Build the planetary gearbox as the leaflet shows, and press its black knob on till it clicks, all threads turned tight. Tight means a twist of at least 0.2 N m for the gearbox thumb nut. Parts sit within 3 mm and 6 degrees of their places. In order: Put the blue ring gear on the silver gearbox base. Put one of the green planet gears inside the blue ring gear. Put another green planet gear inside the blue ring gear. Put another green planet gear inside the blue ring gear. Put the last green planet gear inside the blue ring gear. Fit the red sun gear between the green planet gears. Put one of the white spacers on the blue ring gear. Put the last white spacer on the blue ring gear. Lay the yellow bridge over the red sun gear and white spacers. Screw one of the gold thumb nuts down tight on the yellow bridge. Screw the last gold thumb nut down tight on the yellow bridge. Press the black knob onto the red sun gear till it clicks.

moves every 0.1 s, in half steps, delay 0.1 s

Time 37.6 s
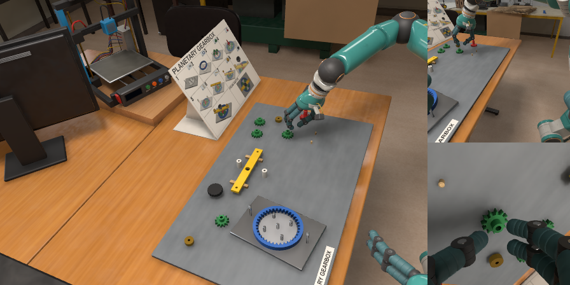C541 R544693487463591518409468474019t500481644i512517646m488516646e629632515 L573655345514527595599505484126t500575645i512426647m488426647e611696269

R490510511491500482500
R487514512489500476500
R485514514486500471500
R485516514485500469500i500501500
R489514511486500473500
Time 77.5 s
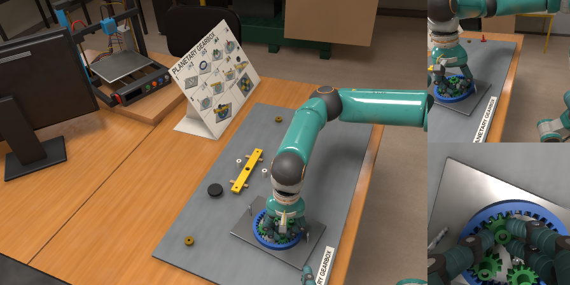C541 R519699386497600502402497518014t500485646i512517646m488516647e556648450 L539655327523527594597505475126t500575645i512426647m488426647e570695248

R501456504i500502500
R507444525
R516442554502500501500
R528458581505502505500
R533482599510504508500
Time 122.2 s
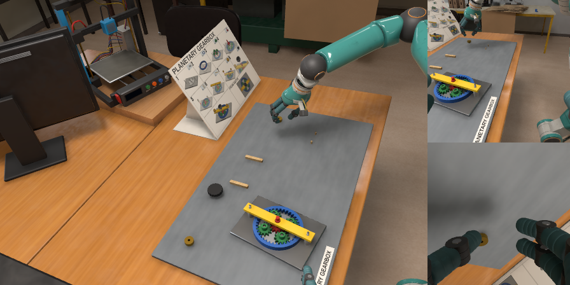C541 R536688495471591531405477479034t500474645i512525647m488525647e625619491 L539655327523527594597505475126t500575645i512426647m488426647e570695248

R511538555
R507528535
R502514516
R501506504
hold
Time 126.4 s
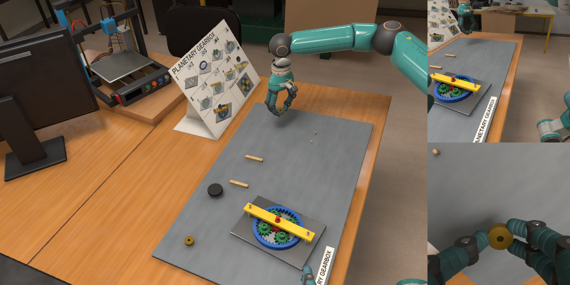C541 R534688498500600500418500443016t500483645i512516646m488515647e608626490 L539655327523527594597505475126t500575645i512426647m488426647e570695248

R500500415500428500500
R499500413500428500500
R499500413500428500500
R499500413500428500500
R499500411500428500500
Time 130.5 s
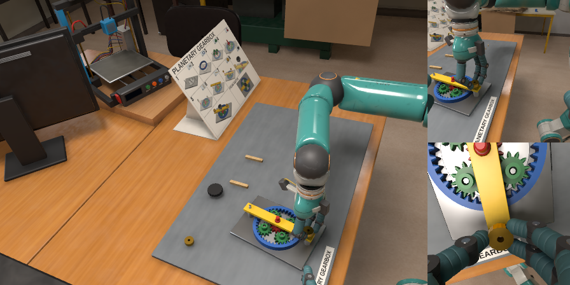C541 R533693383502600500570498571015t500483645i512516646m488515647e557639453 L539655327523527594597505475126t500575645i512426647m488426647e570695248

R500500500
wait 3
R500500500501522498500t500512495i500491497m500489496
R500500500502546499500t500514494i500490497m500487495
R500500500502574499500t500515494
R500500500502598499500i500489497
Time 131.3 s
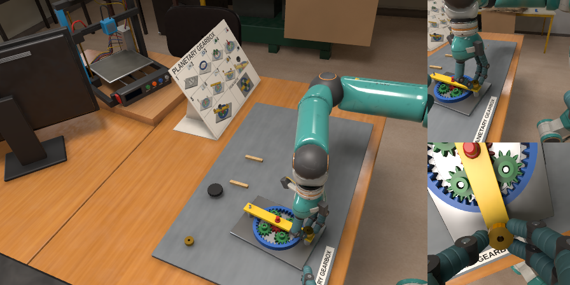C541 R533693383503600501584497553015t500483645i512516646m488515647e557640453 L539655327523527594597505475126t500575645i512426647m488426647e570695248

R500500500502608499500
R500500500502610501500e501494502
R500500500502610501500
R500500500502612499500
R501500502502612499500
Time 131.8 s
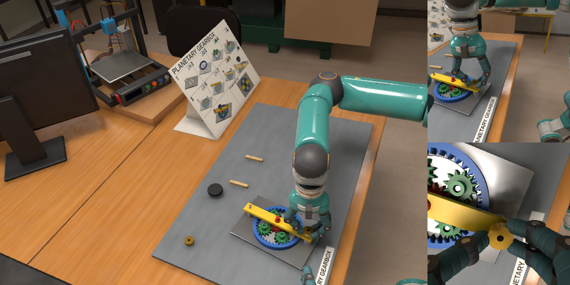C541 R533693383502600500591498458015t500483645i512515647m488515647e557640453 L539655327523527594597505475126t500575645i512426647m488426647e570695248

R501500502502612499500
R500500500504610501500e500494500
R500500500504610501500
R500500500502612499500
R500500500502612499500
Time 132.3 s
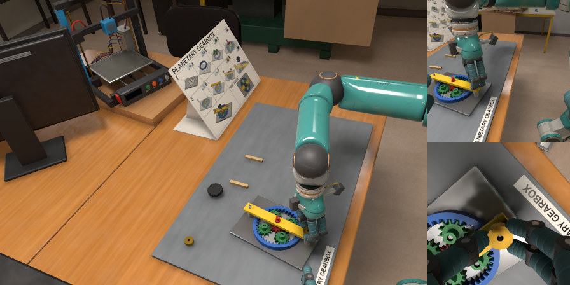C541 R534693383502600501512501401015t500483645i512515647m488515646e557639453 L539655327523527594597505475126t500575645i512426647m488426647e570695248

R500500500502610499500e501496502
R500500500502610501500
R500500500502612501500
R500500500504612499500
R500500500504612499500e500496500
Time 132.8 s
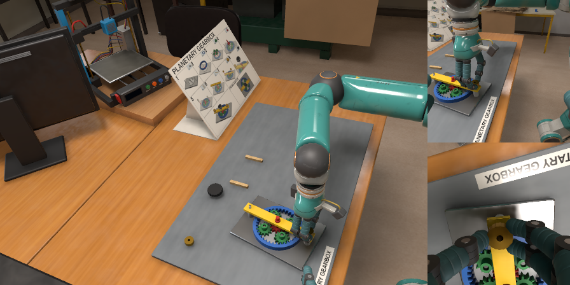C541 R534693383502600500422502438015t500483645i512515647m488515646e557639453 L539655327523527594597505475126t500575645i512426647m488426647e570695248

R500500500502612499500
R500500500502612501500
R500500500502610501500
R500500500504610499500e498494499
R500500500502610499500
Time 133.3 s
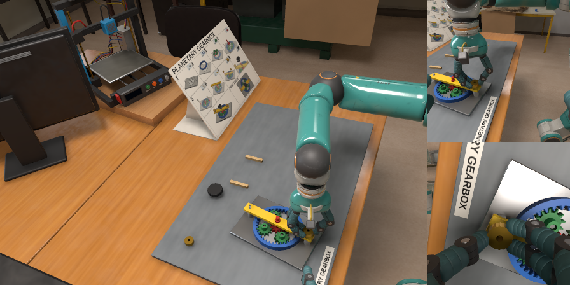C541 R534693383502600501406502534015t500483645i512515647m488515646e557639453 L539655327523527594597505475126t500575645i512426647m488426647e570695248

R500500500502612499500
R500500500502612499500
R500502500504612499500
R500500500504604499500e500494500
R500500500502566499500
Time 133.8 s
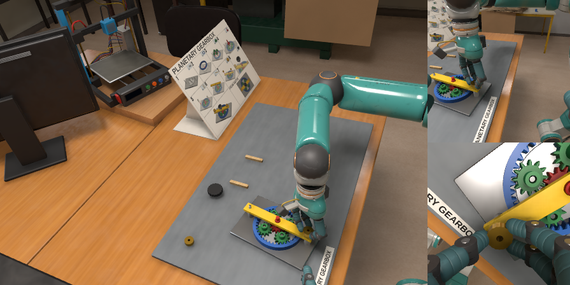C541 R534693383503600501480500598015t500483645i512515647m488515646e557638453 L539655327523527594597505475126t500575645i512426647m488426647e570695248

hold
hold
hold
R500500500499498504500t500508497i500495498m500494498
R500498500498498507500t500499500i500499500m500499500
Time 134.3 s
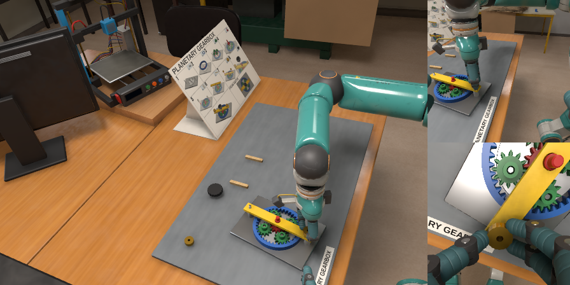C541 R534693383503600501499499600015t500483645i512515647m488515646e557638453 L539655327523527594597505475126t500575645i512426647m488426647e570695248

Rt500498500i500501500m500501500
R498498501500492500500t500497500i500503500m500503500
R500500500500456500500t500497500i500504500m500504500
R500500500500414500500
R501500502500394500500t500499500i500503500m500503500
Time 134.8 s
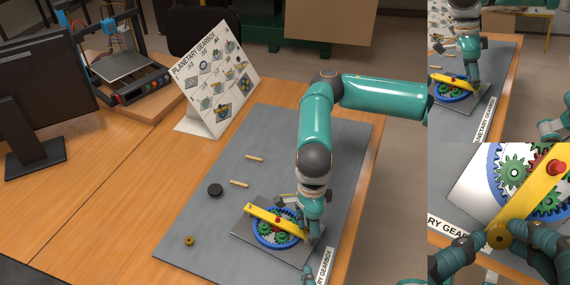C541 R534693383500600500476500597022t500479646i512518647m488518647e557638454 L539655327523527594597505475126t500575645i512426647m488426647e570695248

R502500499500390500500i500502500
R502500499501388502500e501494502
R500500500501386502500
R501500502500388500500
R501500502500388500500
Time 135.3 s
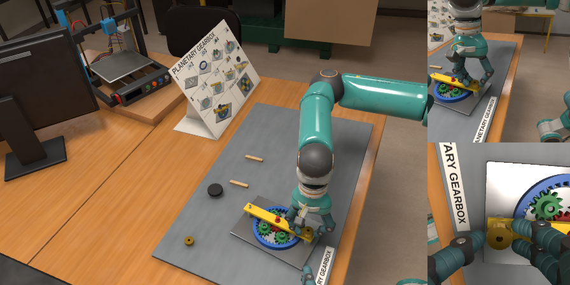C541 R534693383500600500405500530025t500478646i512521647m488520647e557638454 L539655327523527594597505475126t500575645i512426647m488426647e570695248

R501500502500388500500
R500500500500386500500e500496500
R498500501500386500500
R498500501501388502500
R499500502501388502500
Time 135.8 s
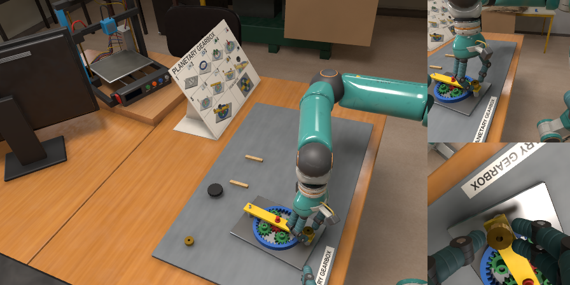C541 R534693383500600500425500433025t500478646i512521647m488521647e557638454 L539655327523527594597505475126t500575645i512426647m488426647e570695248

R500500500500386500500
R500500500502388499500e500494500
R500500500501388502500
R498500501501388502500
R500502500500388500500
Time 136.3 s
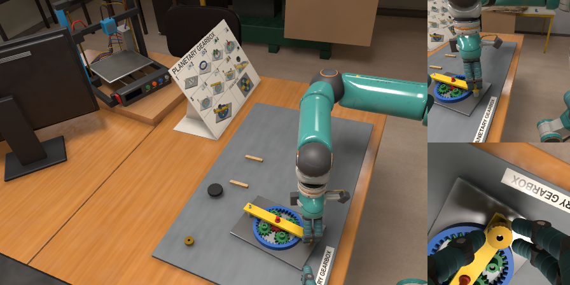C541 R534693383500600500519500402025t500478646i512521647m488521647e558638454 L539655327523527594597505475126t500575645i512426647m488426647e570695248

R499500498500388500500
R499500498500386500500
R498498501501386502500e500494500
R498498501501388502500
R499500498501388502500
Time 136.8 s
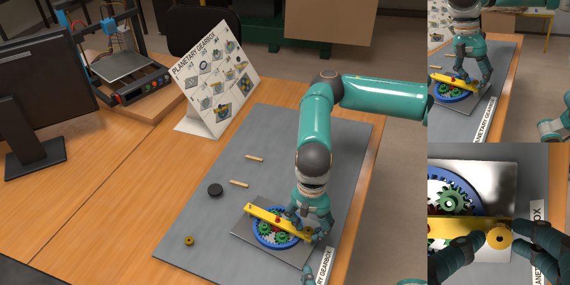C541 R533692383500600500594500467025t500478646i512521647m488521647e557638454 L539655327523527594597505475126t500575645i512426647m488426647e570695248

R501502498502388499500
R500500500502388499500
R500500500500388500500e501494502
R502500499498388501500
R501500498501394502500
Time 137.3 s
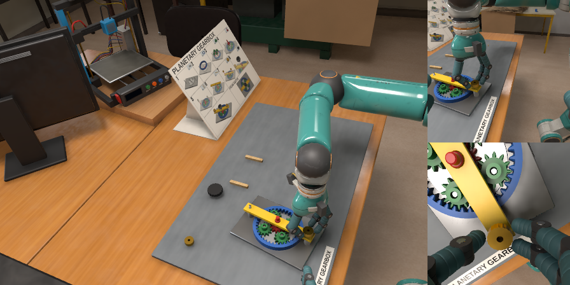C541 R533693383500600500577500563025t500478646i512521647m488521647e557638454 L539655327523527594597505475126t500575645i512426647m488426647e570695248

R500500500501432502500
R500500500
hold
hold
Rt500505500i500494500m500494500
hold
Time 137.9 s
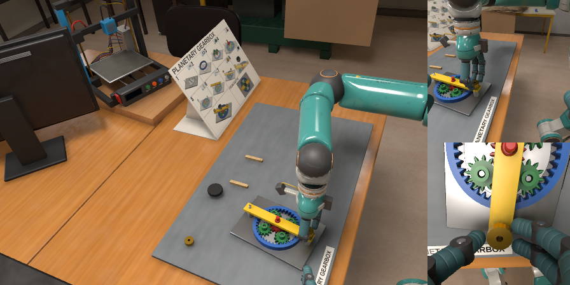C541 R534693383500600500546500589025t500478646i512521647m488521647e557638454 L539655327523527594597505475126t500575645i512426647m488426647e570695248

Rt500505500
R500500500500504500500t500500499i500494500m500494500
R500500500500522500500t500504499i500497499m500497499
R500502500499544498500t500510496i500493497m500493497
R500502500499572498500t500516494i500490495m500489495
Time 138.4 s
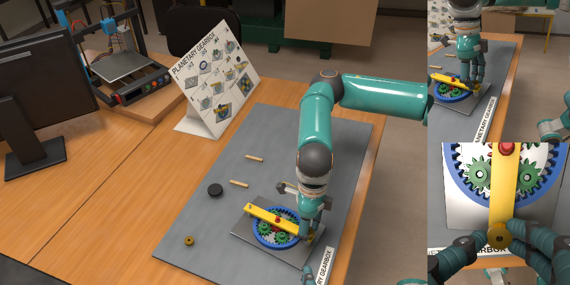C541 R534693383500600500556500583017t500481646i512515647m488516647e557639454 L539655327523527594597505475126t500575645i512426647m488426647e570695248

R500500500500594500500t500516493i500489495m500488495e501496502
R500500500500606500500
R500500500500608500500
R500500500500610500500t500515494
R501500502500610500500e501496502
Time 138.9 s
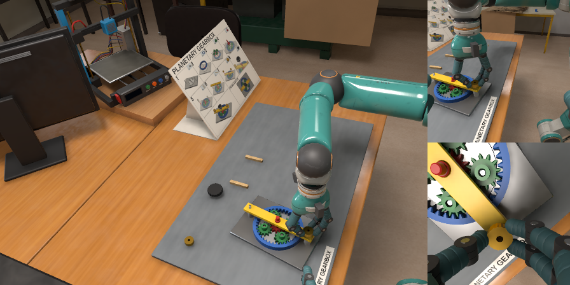C541 R534693383500600500600500509015t500483645i512514646m488515647e557639454 L539655327523527594597505475126t500575645i512426647m488426647e570695248

R501500502498608499500
R500498500498608499500
R500498500500608500500
R500500500500610500500e499496498
R500500500500608500500
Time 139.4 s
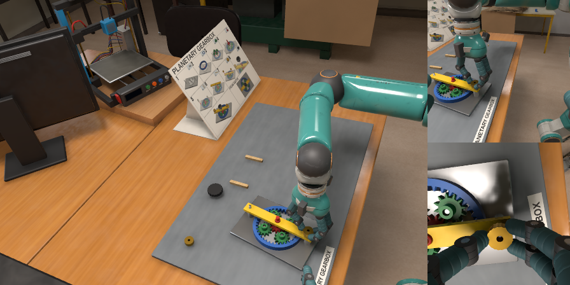C541 R534693383500600500562500421015t500483645i512514646m488515647e557638454 L539655327523527594597505475126t500575645i512426647m488426647e570695248

R500500500499608498500
R500500500499610498500
R500500500500610500500e501496502
R500500500500608500500
R500498500500608500500
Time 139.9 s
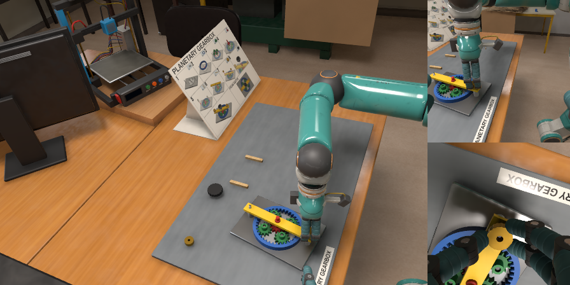C541 R534693383500600500467500406015t500483645i512514646m488515647e557638454 L539655327523527594597505475126t500575645i512426647m488426647e570695248

R500500500500610500500
R500500500500610500500
R500500500498610501500e501496502
R500500500498608501500
R500498500500608500500
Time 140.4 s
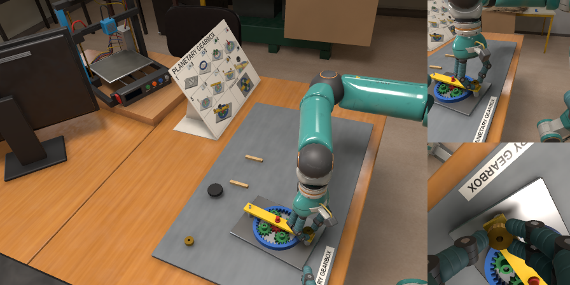C541 R534693383500600500406500467015t500483645i512514646m488515646e557639454 L539655327523527594597505475126t500575645i512426647m488426647e570695248

R500500500499608498500
R500500500499610498500
R500498500500610500500e500496500
R500500500500608500500
R500500500500608500500
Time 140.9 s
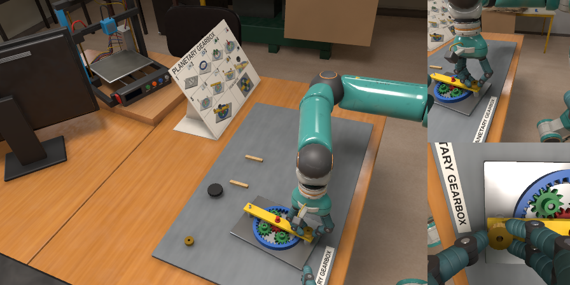C541 R534693383500600500428500569015t500483645i512514646m488515647e557639454 L539655327523527594597505475126t500575645i512426647m488426647e570695248

R500500500500608500500
R498500501500602500500e501496502
R500500500498564501500
R500498500500524500500
hold
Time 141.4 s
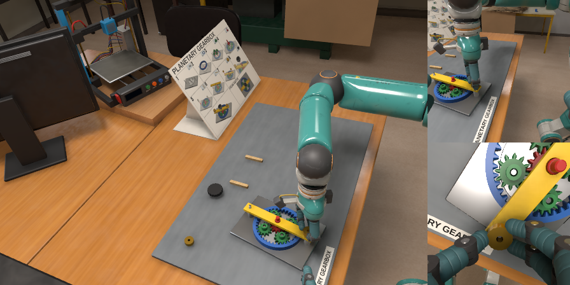C541 R534693383500600500498500600015t500483645i512514646m488515646e557639454 L539655327523527594597505475126t500575645i512426647m488426647e570695248

R500500500500500500500
Rt500511496i500492498m500491497
Rt500504499i500497499m500497499
R500498500500498500500t500499500i500501500m500501500
Rt500498500i500502500m500502500
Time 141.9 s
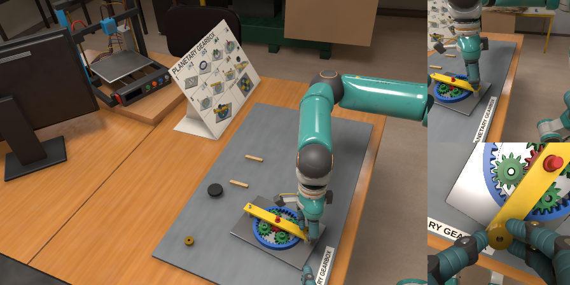C541 R534693383500600500498500600016t500482645i512515647m488516647e557639454 L539655327523527594597505475126t500575645i512426647m488426647e570695248

R500500500500492500500t500497500i500503500m500503500
R500500500500454500500t500497500i500503500m500503500
R500500500500414500500
R500500500500394500500t500499500i500503500m500503500
R502500499500388500500
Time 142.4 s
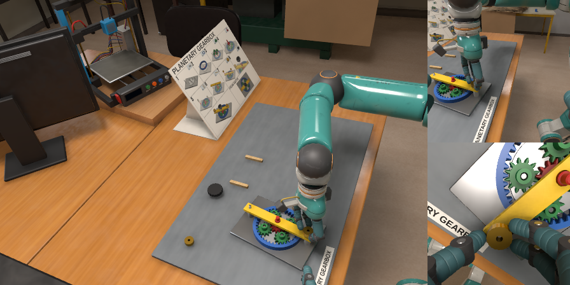C541 R534693383500600500457500590024t500478646i512519647m488519647e557639454 L539655327523527594597505475126t500575645i512426647m488426647e570695248

R502500501500388500500e500494500
R501500502500388500500
R501500502501388502500
R500500500501386502500
R500500500500386500500
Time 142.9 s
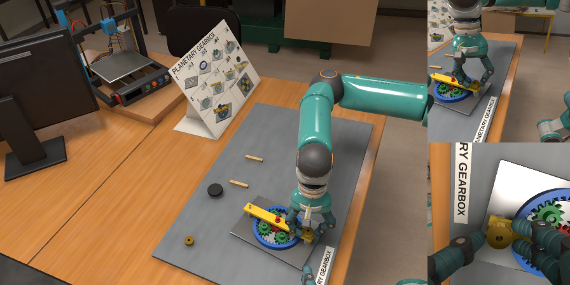C541 R534693383500600500400500509026t500478646i512521647m488521647e557639454 L539655327523527594597505475126t500575645i512426647m488426647e570695248

R498500501500388500500e500496500
R499500502500388500500
R501500502500388500500
R500500500500388500500
R500500500501386502500e499496498
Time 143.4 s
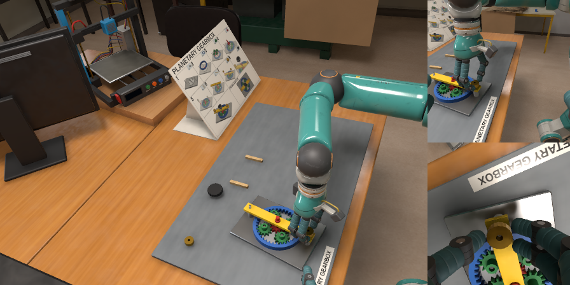C541 R534693383500600500442500419026t500478646i512521647m488521647e557639454 L539655327523527594597505475126t500575645i512426647m488426647e570696248

R498500501501388502500
R498500501501388502500
R500500500502388499500
R500500500502386499500
R498500499500386500500e500494500
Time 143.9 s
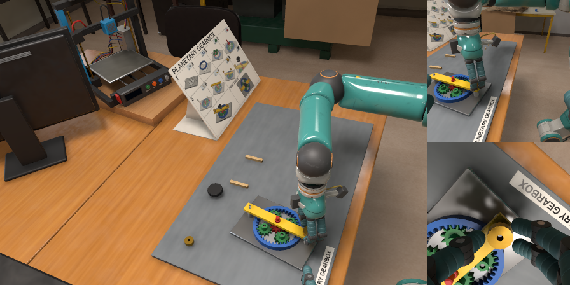C541 R534693384500600500540500408026t500478646i512521647m488521647e557639454 L539655327523527594597505475126t500575645i512426647m488426647e570695248

R499500498500388500500
R500500500501388502500
R500500500501386502500
R500500500500386500500
R499500498500388500500
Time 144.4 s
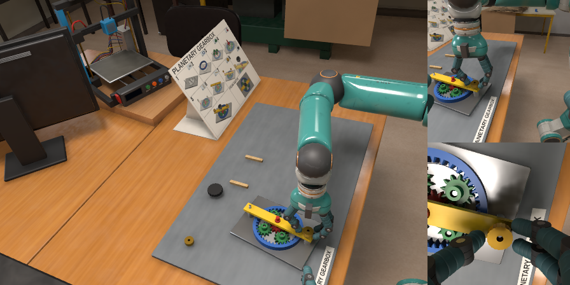C541 R533693383500600500599500488026t500478646i512521647m488521647e557639454 L539655327523527594597505475126t500575645i512426647m488426647e570695248

R499500498500388500500e501494502
R499500498501388502500
R500500500501386502500
R502500499500394500500
R502500499500434500500
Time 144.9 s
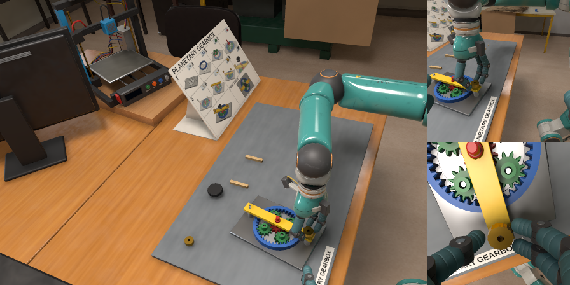C541 R533693383500600500561500579026t500478646i512521647m488521647e557638454 L539655327523527594597505475126t500575645i512426647m488426647e570695248

R500500500500476500500
hold
hold
Rt500504500i500495500m500495500
Rt500505500m500494500
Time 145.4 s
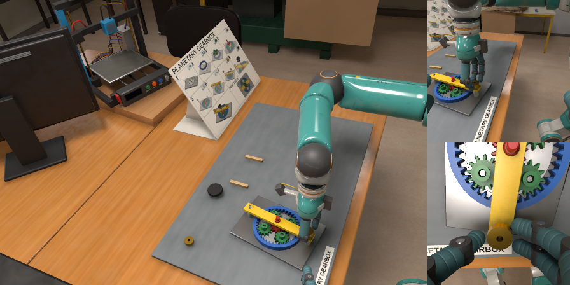C541 R534693383500600500545500590026t500478646i512521647m488521647e557639454 L539655327523527594597505475126t500575645i512426647m488426647e570695248

R500500500500502500500t500505500i500495500
R500500500500504500500i500494500m500494500
R500500500500520500500t500500499i500497500m500499500
R500502500500544500500t500506498i500496498m500495498
R500502500500572500500t500512495i500492496m500491496e501496502
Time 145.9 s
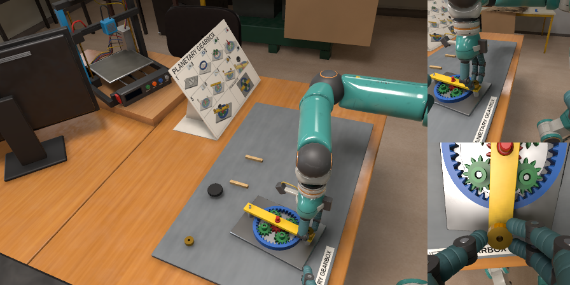C541 R534693383500600500554500584018t500481646i512515647m488517648e557639454 L539655327523527594597505475126t500575645i512426647m488426647e570695248

R500500500500596500500t500517493i500490495m500487494
R500500500499606498500t500516494i500490496m500488495
R500500500499608498500
R501500502500610500500m500489496
R501500502500610500500e501494502
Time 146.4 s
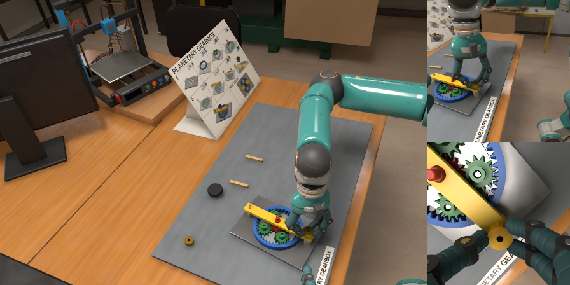C541 R533693383500600500600500501015t500483645i512515646m488515646e557639454 L539655327523527594597505475126t500575645i512426647m488426647e570695248

R501500502500610500500
R500500500499610498500
R500500500499608498500
R500500500500608500500
R500500500500610500500e500496500
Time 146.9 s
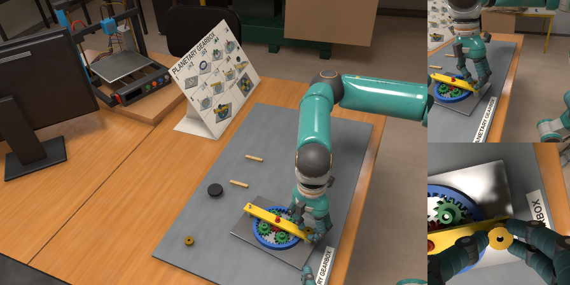C541 R534693383500600500555500416015t500483645i512515646m488515646e557639454 L539655327523527594597505475126t500575645i512426647m488426647e570695248

R500500500500610500500
R500500500500610500500
R500500500500608500500
R500500500498608501500e500498500
R500500500498610501500
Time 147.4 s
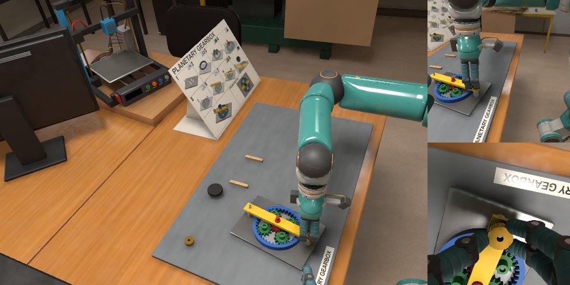C541 R534693383500600500459500409015t500483645i512515646m488515646e557639454 L539655327523527594597505475126t500575645i512426647m488426647e570696248

R500500500499610498500
R500500500499608498500
R500500500500608500500e499496498
R500500500500610500500
R500500500500610500500
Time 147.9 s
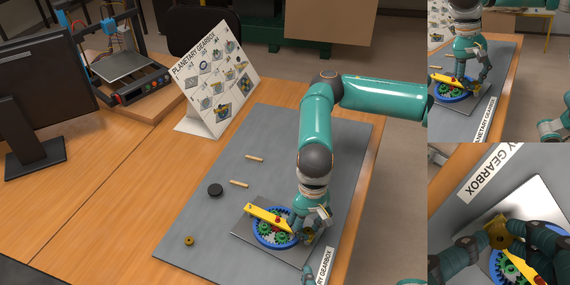C541 R534693383500600500401500486015t500483645i512515646m488515646e557639454 L539655327523527594597506475126t500575645i512426647m488426647e570696248

R498500501500610500500
R498500501500608500500
R498500501500608500500e500496500
R498500501500610500500
R498500501498610501500
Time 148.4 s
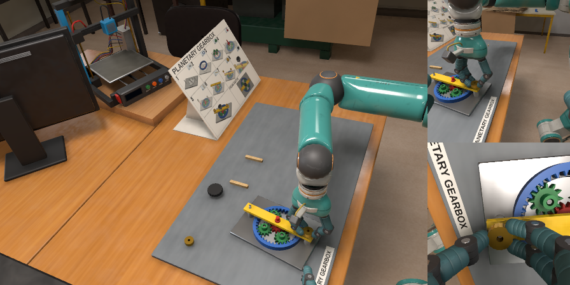C541 R534693383500600500435500576015t500483645i512515646m488515646e557639453 L539655327523527594597505475126t500575645i512426647m488426647e570695248

R498500501498610501500
R498500501500602500500e500496500
R500500500499564498500
R501500502500524500500
R501500502500504500500
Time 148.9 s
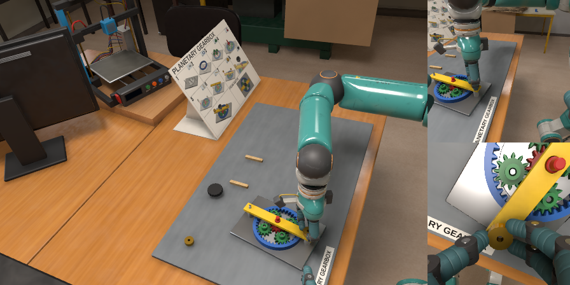C541 R534693383500600500498500600015t500483645i512515646m488515646e557639454 L539655327523527594597505475126t500575645i512426647m488426647e570695248

hold
Rt500511496i500492498m500491497
Rt500504499i500497499m500497499
R500498500500498500500t500499500i500501500m500501500
Rt500498500i500502500m500502500
R500500500500492500500t500497500i500504500m500503500
R500500500500454500500m500503500
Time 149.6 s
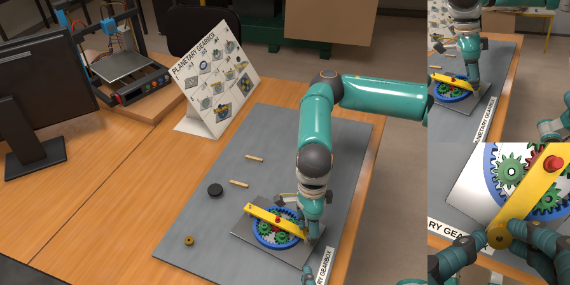C541 R534693383500600500496500600020t500480646i512517647m488517647e557639454 L539655327523527594597505475126t500575645i512426647m488426647e570695248

R500500500500414500500t500498500
R502500499500394500500i500502500m500503500
R502500499501388502500i500502500m500502500
R500500500501388502500e500494500
R500500500500388500500
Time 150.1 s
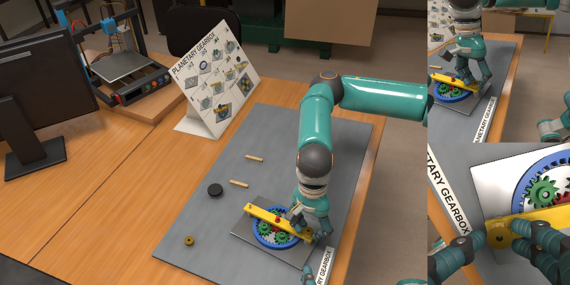C541 R534693383500600500418500557025t500478646i512520647m488521647e557639454 L539655327523527594597505475126t500575645i512426647m488426647e570695248

R501500502500388500500
R501500502501388502500
R501500502501388502500
R500500500502386499500e501494502
R498500501502386499500
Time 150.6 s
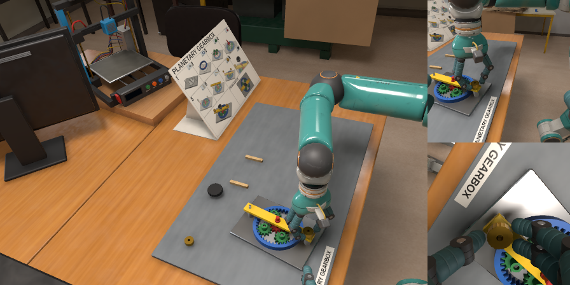C541 R534693383500600500409500459026t500478646i512521647m488521647e557639454 L539655327523527594597505475126t500575645i512426647m488426647e570695248

R498500501500388500500
R501502502500388500500
R500500500501386502500
R498498501501386502500
R498498501500388500500e501494502
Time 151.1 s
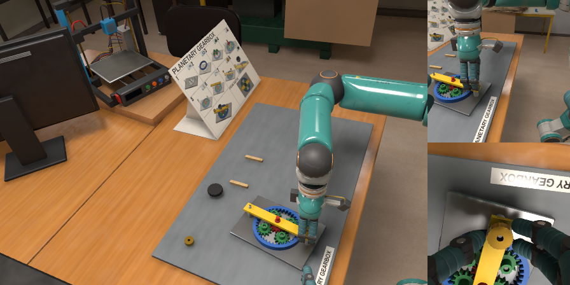C541 R534693383500600500490500401026t500478646i512521647m488521647e557639454 L539655327523527594597505475126t500575645i512426647m488426647e570695248

R498500501500388500500
R499500498500388500500
R499500498500388500500
R500500500501388502500
R500500500501388502500e501494502
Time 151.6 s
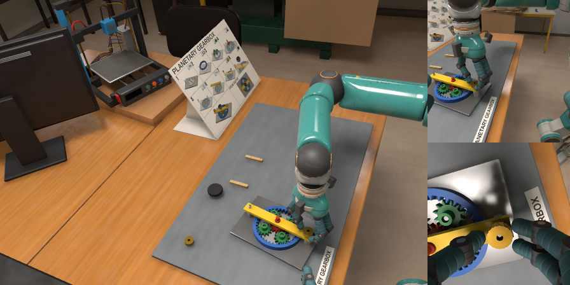C541 R533693383500600500580500440026t500478646i512521647m488521647e557639454 L539655327523527594597505475126t500575645i512426647m488426647e570695248

R500500500501388502500
R499500498502386499500
R499500498502386499500
R499500498500388500500
R500500500500388500500e501496502
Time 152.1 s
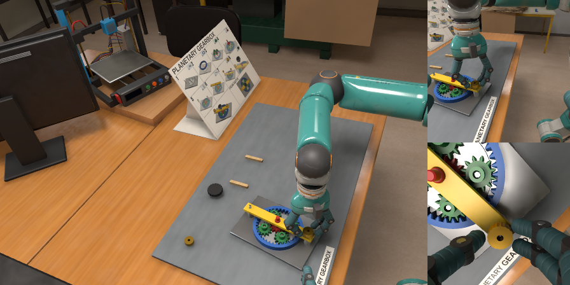C541 R533693383500600500592500539026t500478646i512521647m488521647e557639453 L539655327523527594597505475126t500575645i512426647m488426647e570695248

R502500499501388502500
R502500499501394502500
R500500500500434500500
R500500500500474500500
hold
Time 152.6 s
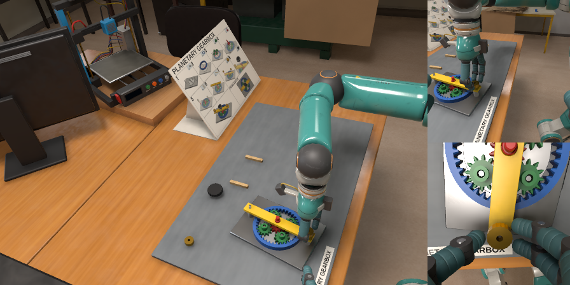C541 R533693383500600500545500589026t500478646i512521647m488521647e557639454 L539655327523527594597505475126t500575645i512426647m488426647e570695248

hold
R500502500500502500500t500505500i500496500m500495500
Rt500506500i500495500
R500500500500502500500m500495500
R500500500500504500500t500501500i500495500m500494500
R500500500500522500500i500495500m500499500
